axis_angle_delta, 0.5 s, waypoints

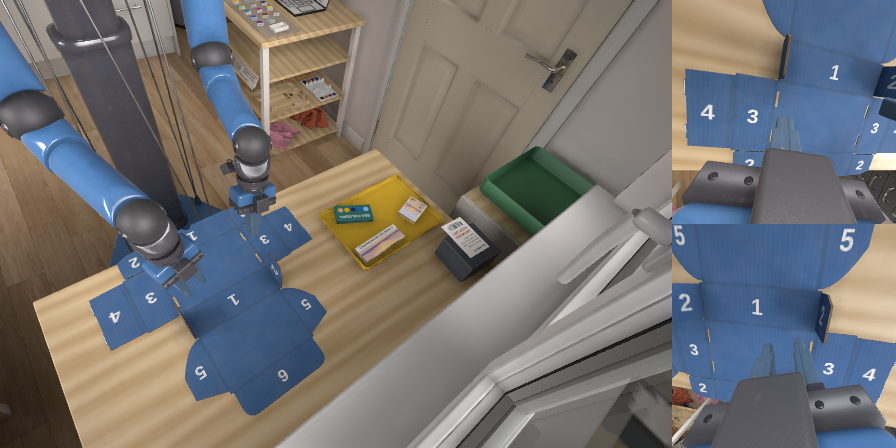R 532 -71 90, 12 16 -98, 27 -95 -12, 27. L 479 107 97, 23 -17 -96, 0 -98 17, 0. Base. Camera 953 -127 834, -41 45 -79, 60 79 14

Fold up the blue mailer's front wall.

right position: -3.5 1.8 -3.6; rotation: -0.44 0.24 0.87 20.1; gripper: 7.0
left position: -11.3 -1.8 -2.3; rotation: 0.82 -0.57 0.11 7.0; gripper: 0.0
